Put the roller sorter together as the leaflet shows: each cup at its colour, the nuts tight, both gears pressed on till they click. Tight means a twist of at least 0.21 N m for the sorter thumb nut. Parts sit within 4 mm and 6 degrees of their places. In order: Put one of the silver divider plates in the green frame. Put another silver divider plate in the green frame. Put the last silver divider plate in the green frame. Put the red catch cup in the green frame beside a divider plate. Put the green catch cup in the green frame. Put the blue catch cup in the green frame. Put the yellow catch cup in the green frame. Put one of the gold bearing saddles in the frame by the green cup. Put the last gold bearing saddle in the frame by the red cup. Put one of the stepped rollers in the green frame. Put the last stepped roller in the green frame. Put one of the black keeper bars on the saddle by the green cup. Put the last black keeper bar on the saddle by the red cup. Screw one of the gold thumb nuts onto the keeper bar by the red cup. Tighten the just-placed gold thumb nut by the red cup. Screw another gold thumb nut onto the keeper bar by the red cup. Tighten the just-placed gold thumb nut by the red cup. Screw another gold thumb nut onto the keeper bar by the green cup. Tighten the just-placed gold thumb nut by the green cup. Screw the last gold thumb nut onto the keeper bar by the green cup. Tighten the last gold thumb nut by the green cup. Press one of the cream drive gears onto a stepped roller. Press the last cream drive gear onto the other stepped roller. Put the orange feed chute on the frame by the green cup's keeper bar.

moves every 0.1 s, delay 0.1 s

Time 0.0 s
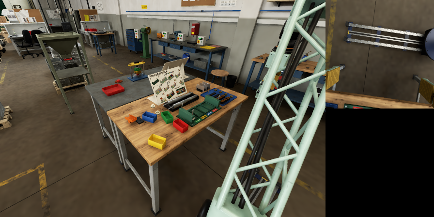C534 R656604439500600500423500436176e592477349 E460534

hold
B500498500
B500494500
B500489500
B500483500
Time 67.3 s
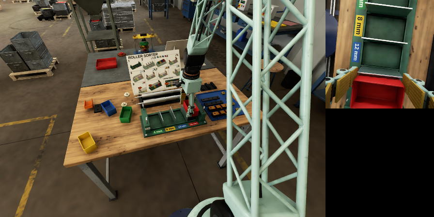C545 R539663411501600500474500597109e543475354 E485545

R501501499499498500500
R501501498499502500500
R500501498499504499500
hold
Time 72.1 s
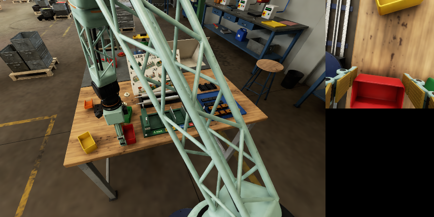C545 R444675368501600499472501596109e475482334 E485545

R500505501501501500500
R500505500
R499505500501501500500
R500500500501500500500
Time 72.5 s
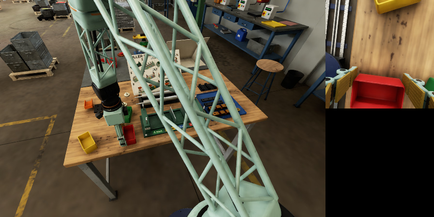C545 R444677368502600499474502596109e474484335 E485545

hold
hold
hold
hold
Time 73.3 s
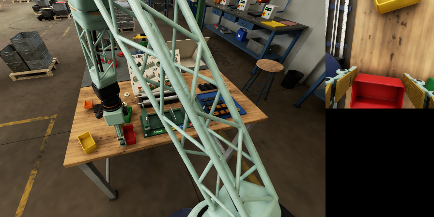C545 R444677368501600499473501596120e475483334 E485545

hold
hold
hold
R500497500
R500489500
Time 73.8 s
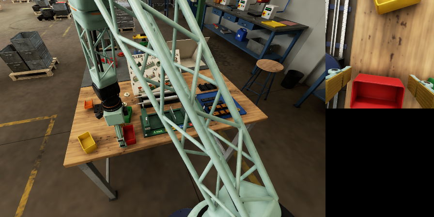C545 R444676368501600499473501596134e475483334 E485545

R501478500
R503467501
R509467503
R520477506500501500500
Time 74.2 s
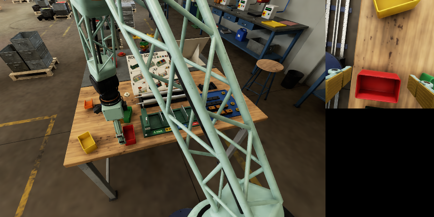C545 R446664368500600500473500596134e482475328 E485545

R523491507
R515504504
R505510501
hold
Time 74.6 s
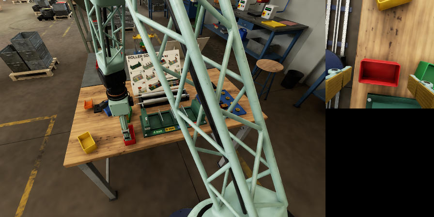C545 R452664370500600500474500597134e487473329 E485545

hold
R500500500
hold
hold
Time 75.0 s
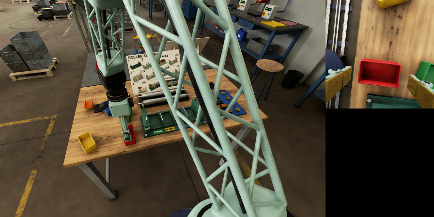C545 R452664370500600500474500597134e486474330 E485545

R500507500500499500500
R500516500
R500521500
R500520499
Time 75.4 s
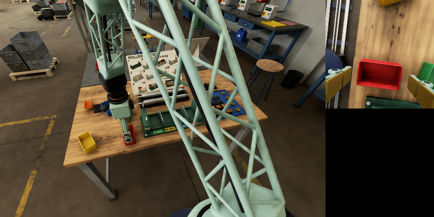C545 R452670370501600499473501596134e483478333 E485545

R500517500
R500513500
R501507500
R500502500
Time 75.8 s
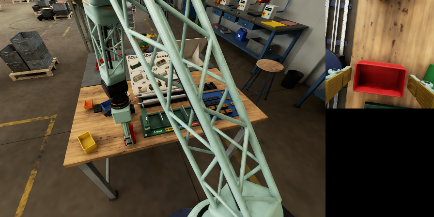C545 R453675370501600499473501596134e481481336 E485545

hold
R500500500500500500466
R500500500
hold
hold
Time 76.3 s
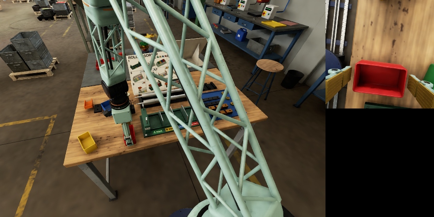C545 R452676370500600499473501596129e480481337 E485545

hold
hold
hold
hold
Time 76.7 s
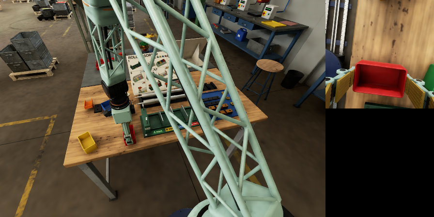C545 R452676370501600499473501596109e480481337 E485545

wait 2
R500490500
R502478501
R506464502
R510456505500500500500
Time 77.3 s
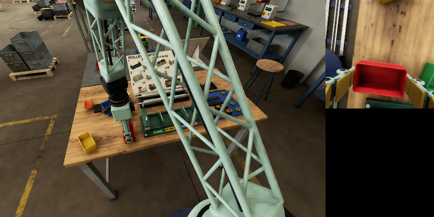C545 R453669370500600500473500596109e483478334 E485545

R515451506
R519451508
R523455511
R529459513
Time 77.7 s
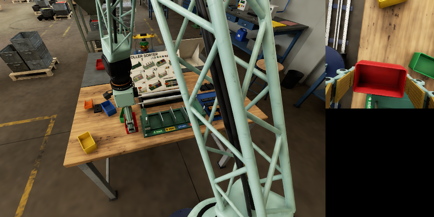C545 R461645374499600500473499596109e501463321 E485545

R536469517
R543478519
R547488521
R549495522
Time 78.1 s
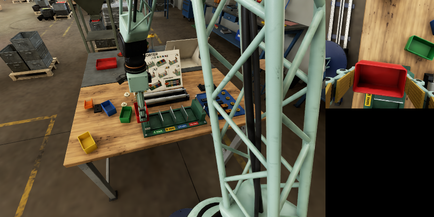C545 R479635382498600499473500596109e515457318 E485545

R549498523
R550499522
R550499522
R550499522
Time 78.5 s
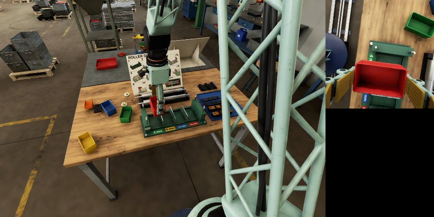C545 R500634392498600499473500596109e526457322 E485545

R550499522
R550499522
R549499522
R549499522
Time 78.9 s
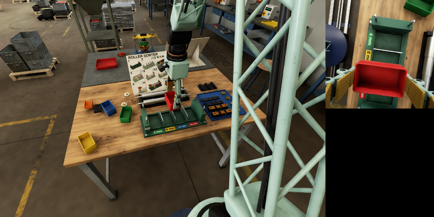C545 R519633400498600499473500596109e534458326 E485545

R550499522501501498500
R549501521
R543508519
R534517515
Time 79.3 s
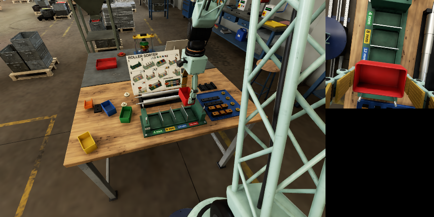C545 R540633410498600499474500597109e545460331 E485545

R520526510501500497500
R508531504
R502533501
R501533499
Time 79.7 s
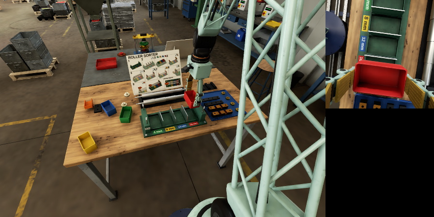C545 R547646413500600499474501597109e549467343 E485545

R500533499
R500533500
R500532500
R500530500
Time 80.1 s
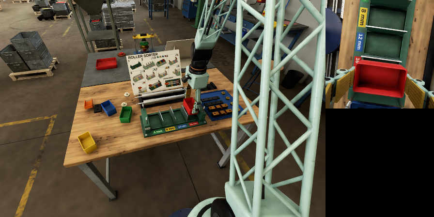C545 R547661413500600499474501597109e548474353 E485545

R500522500
R500512499
R500504499
hold
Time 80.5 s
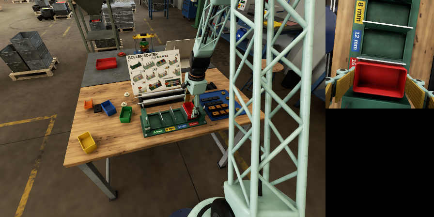C545 R547667413500600500474500597109e548478358 E485545

hold
hold
R500501501
R500503501
R500504500
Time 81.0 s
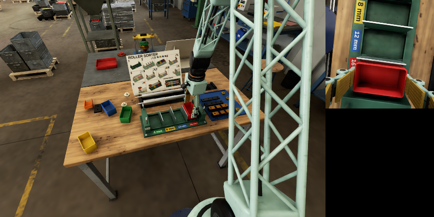C545 R547668413500600500474500597109e548479359 E485545

R500505500
R500505500
R500505500
R500504500
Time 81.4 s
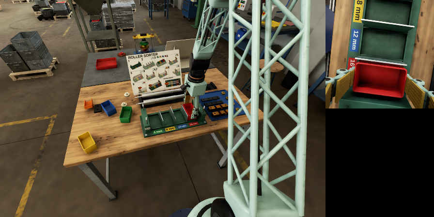C545 R547670413500600500474500597109e548480360 E485545

R500504500
R501505500
R501505500
R500504500
